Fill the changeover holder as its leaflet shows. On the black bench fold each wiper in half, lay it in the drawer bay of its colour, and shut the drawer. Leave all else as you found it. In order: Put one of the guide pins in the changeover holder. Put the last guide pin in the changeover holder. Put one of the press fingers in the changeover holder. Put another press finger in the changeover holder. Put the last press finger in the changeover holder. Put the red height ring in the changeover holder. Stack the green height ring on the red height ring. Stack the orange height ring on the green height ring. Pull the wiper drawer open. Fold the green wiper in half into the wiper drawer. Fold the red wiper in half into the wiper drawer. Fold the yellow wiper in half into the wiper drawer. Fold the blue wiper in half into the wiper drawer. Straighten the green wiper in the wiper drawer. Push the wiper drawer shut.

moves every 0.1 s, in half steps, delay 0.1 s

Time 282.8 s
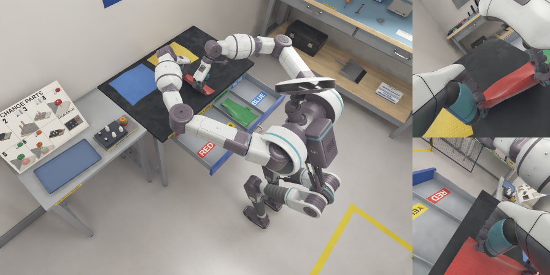C557 R511813542500600500434500425000t521547654i528562655m506559654e633771596 L483815571500600500434500425000t521459653i529441654m507442654e487764446

R500476498 L498478498
R500478498 L498478498
R500478500 L500478496
R500476500e496482498 L500478496
R500474498 L498478496
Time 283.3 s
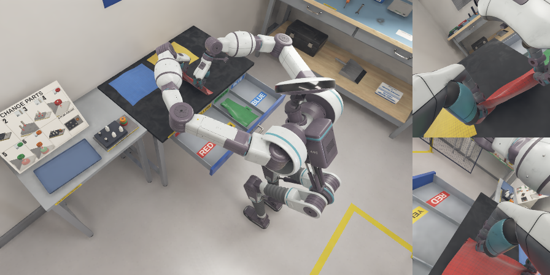C557 R511807542500600500434500425000t521547654i528562655m506559654e632769596 L483810570500600500434500425000t521459653i529441654m507442654e487761445

R500474496 L498476496500500502500
R500478496 L498478496
R498474498 L498476496
R500472496 L496476492
R500472490 L497474486
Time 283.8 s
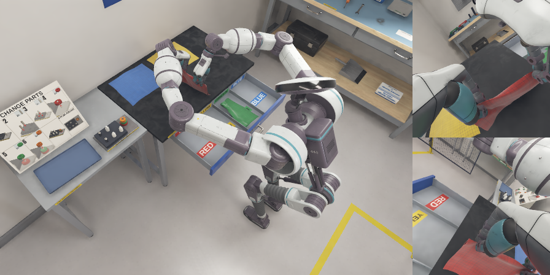C557 R511800541500600500434500425000t521547654i528562655m506559654e632765596 L482803569499600500434500425000t521459653i529441654m507442654e487758445

R501472480 L499472478
R503472472e496478498 L499470470
R504476466 L500474462e490480464
R504482462 L500480458
R506490456 L502488454
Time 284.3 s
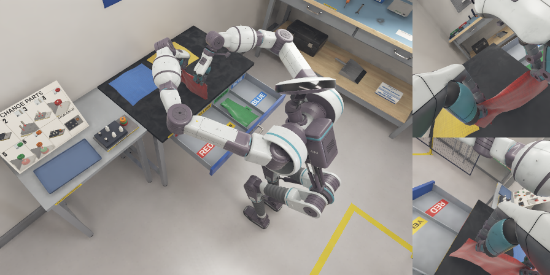C557 R512793535500600500434500425000t521547654i528562655m506559654e630761595 L482797562499600500434499425000t521459653i529441654m507442654e485755438

R506496454 L502498450
R506500446 L502502444
R509500438 L505500436
R511500428e482488493 L507500426e489496425
R513500423e482480491 L510498420
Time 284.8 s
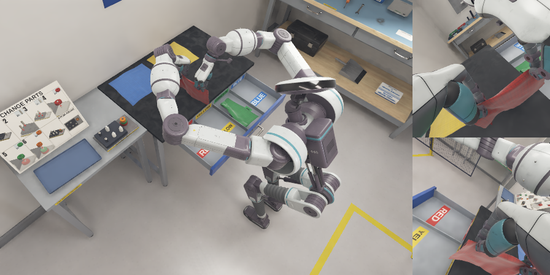C557 R513793521500600500434500425000t521547654i528562655m506559654e627759594 L483796547499600500434500424000t521459653i529441654m507442654e481755423

R514500419 L512500416
R514500415 L512498414
R516504411 L512502410
R516502411e467482483 L512502408
R516502409e465476480 L512502406
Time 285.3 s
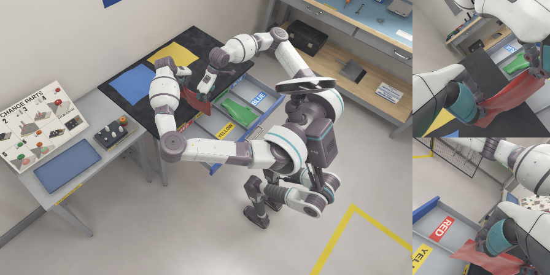C557 R517793499500600501434501425000t521547654i528562655m506559654e620755591 L486796525499600501434500424000t521459653i529441654m507442654e479755401

R514500409 L514498409e510500410
R516502409 L514500411
R514500413 L512500414
R514502419 L512504416
R511502422 L509500422
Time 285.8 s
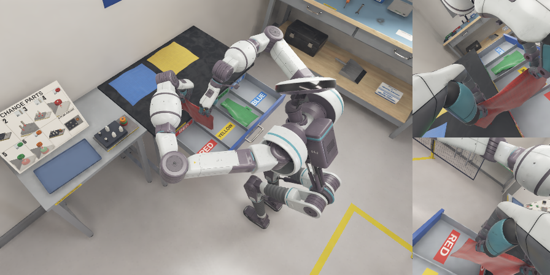C557 R521793475500600501434501425000t521547654i528562655m506559654e610749584 L490797502499600501434500424000t521459653i529441654m507442654e482757377

R511502426 L509500428e519502435
R511502432e463480470 L509502432e521500441
R511502440e467478471 L509502438
R508500444e471482475 L506500446
R506504450e469494475 L506504452
